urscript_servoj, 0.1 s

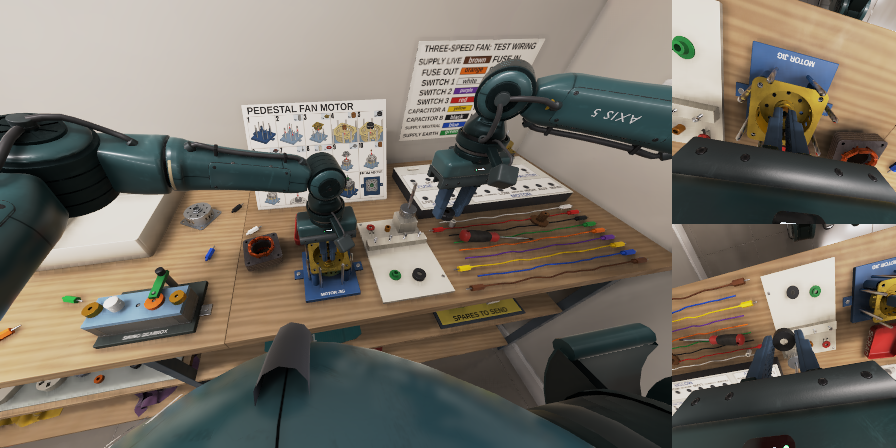R joints 113 65 -104 116 -78 92 -130, 397 -284 182, 1 0 -100, -1 100 0, 29. L joints 97 5 -107 89 97 -73 82, 419 -48 64, 1 -1 -100, -1 100 -1, 6. Torso joints 383. Base. Head -10 45. Camera 108 -13 474, 70 -12 -71, -17 -99 0
servoj([1.9745, 1.1278, -1.8102, 2.0175, -1.3695, 1.6122, -2.2737]) # right
rq_move(188) # right
servoj([1.6978, 0.0912, -1.8664, 1.5604, 1.6996, -1.2772, 1.4399]) # left
rq_move(240) # left
set_torso([0.383])
set_base([0.000, 0.000, 0.0000])
set_head([-0.1662, 0.7855])

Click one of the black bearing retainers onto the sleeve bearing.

servoj([1.9728, 1.1219, -1.8102, 2.0046, -1.3669, 1.6135, -2.2807]) # right
rq_move(254) # right
servoj([1.6767, 0.0803, -1.9076, 1.5461, 1.6980, -1.2426, 1.4321]) # left
rq_move(236) # left
set_torso([0.382])
set_base([0.000, 0.000, -0.0001])
set_head([-0.1645, 0.7851])
